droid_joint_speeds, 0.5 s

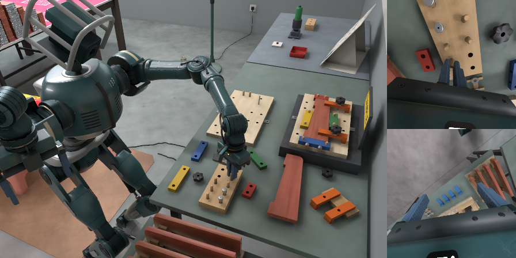R joints 159 66 -124 99 -60 115 -133, 350 -377 1086, 1 0 -100, 26 97 1, 110. L joints 102 15 -112 60 -70 80 -69, 586 109 831, 0 0 -100, -94 35 0, 9. Torso joints 253. Base. Camera 926 -588 1605, -46 65 -60, 83 56 -3

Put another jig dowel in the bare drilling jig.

[0.00, 0.00, 0.00, 0.00, 0.00, 0.00, 0.00, 0.00, 0.28, 0.47, -0.03, 0.41, 0.04, 0.12, -0.09, 1.00, 0.000, 0.000, 0.000, 0.000]
